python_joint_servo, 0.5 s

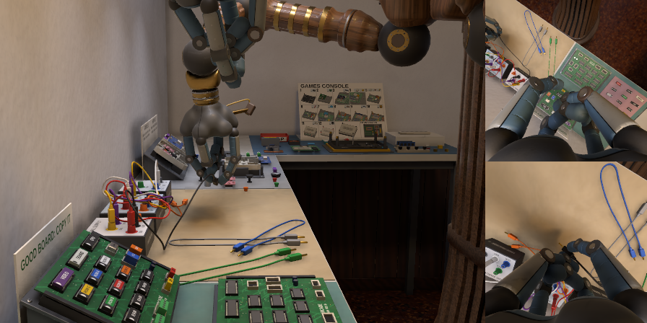R joints 33 103 -105 114 100 -80 9, 565 -108 110, -10 -15 -98, 35 92 -17, 0, tips 0 20 148, 16 0 179, 0 -24 107, -9 0 174. L joints 74 108 -79 104 132 -97 22, 542 365 366, -23 -29 -93, -95 25 15, 0, tips 0 -20 148, 20 0 179, 0 24 107, -20 0 179. Torso joints 300. Base. Camera 581 1174 383, -6 -98 -18, -100 6 0
right.servo_j([0.571, 1.806, -1.836, 1.991, 1.753, -1.401, 0.149])
right.gripper.move(0.000)
right.move_thumb(0.000, 0.020, 0.148)
right.move_index(0.016, 0.000, 0.179)
right.move_middle(0.000, -0.024, 0.107)
right.move_ring(-0.009, 0.000, 0.174)
left.servo_j([1.292, 1.889, -1.375, 1.818, 2.307, -1.695, 0.386])
left.gripper.move(0.000)
left.move_thumb(0.000, -0.020, 0.148)
left.move_index(0.020, 0.000, 0.179)
left.move_middle(0.000, 0.024, 0.107)
left.move_ring(-0.020, 0.000, 0.179)
torso.move(0.300)
base.move(0.000, 0.000, 0.000)

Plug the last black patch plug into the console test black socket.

right.servo_j([0.789, 1.756, -1.725, 2.059, 1.705, -1.196, 0.207])
right.move_thumb(0.000, 0.026, 0.141)
right.move_index(-0.004, 0.000, 0.167)
right.move_middle(0.000, -0.026, 0.113)
right.move_ring(0.009, 0.000, 0.160)
left.servo_j([1.292, 1.888, -1.377, 1.819, 2.305, -1.695, 0.385])
left.move_thumb(0.000, -0.026, 0.143)
left.move_middle(0.000, 0.026, 0.113)
left.move_ring(-0.020, 0.000, 0.178)
